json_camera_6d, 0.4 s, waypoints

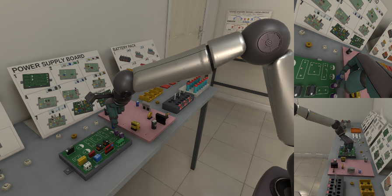R -131 96 694, -2 89 46, -46 -42 78, 4, tips 15 33 124, 16 59 125, 7 44 66, -10 42 58, -21 41 53. Base. Camera 1251, 2 -89 -45
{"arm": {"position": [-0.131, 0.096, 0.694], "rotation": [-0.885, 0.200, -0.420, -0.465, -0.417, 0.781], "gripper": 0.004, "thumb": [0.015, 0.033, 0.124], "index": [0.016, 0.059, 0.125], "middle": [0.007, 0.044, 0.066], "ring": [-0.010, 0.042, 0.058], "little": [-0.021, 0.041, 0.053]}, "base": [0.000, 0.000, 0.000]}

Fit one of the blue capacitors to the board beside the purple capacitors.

{"arm": {"position": [-0.145, 0.109, 0.701], "rotation": [-0.887, 0.196, -0.417, -0.460, -0.426, 0.779], "gripper": 0.000, "thumb": [0.016, 0.039, 0.122], "index": [0.017, 0.053, 0.123], "middle": [0.007, 0.045, 0.064], "ring": [-0.011, 0.043, 0.056], "little": [-0.022, 0.041, 0.052]}, "base": [0.000, 0.000, 0.000]}
